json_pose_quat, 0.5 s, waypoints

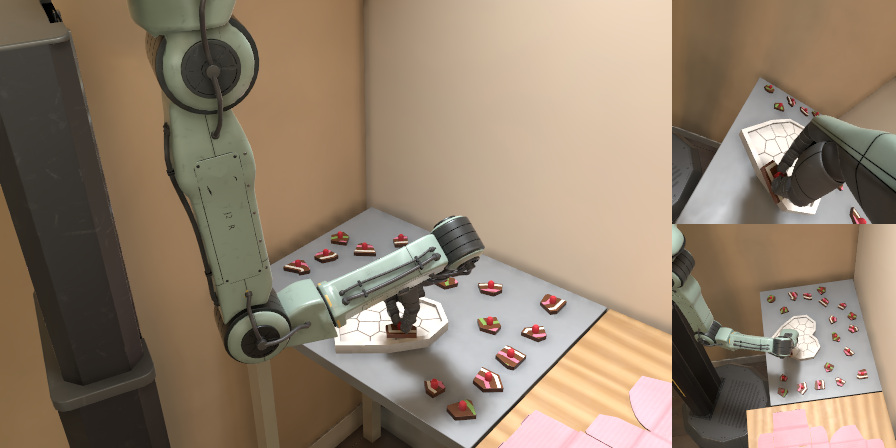R 409 87 882, 0 -1 -100, -8 100 -1, 0, tips 19 42 149, 22 69 150, 8 54 76, -14 51 68. Camera -115 -803 1719, 35 78 -52, 90 -43 -4
{"arm": {"position": [0.409, 0.087, 0.882], "rotation": [0.001, -0.040, 0.999, -0.004], "gripper": 0.000, "thumb": [0.019, 0.042, 0.149], "index": [0.022, 0.069, 0.150], "middle": [0.008, 0.054, 0.076], "ring": [-0.014, 0.051, 0.068]}}

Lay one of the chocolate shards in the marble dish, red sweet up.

{"arm": {"position": [0.351, 0.147, 0.873], "rotation": [-0.001, -0.070, 0.998, 0.001], "thumb": [0.020, 0.054, 0.145], "index": [0.023, 0.059, 0.147], "middle": [0.008, 0.053, 0.076], "ring": [-0.013, 0.052, 0.067]}}
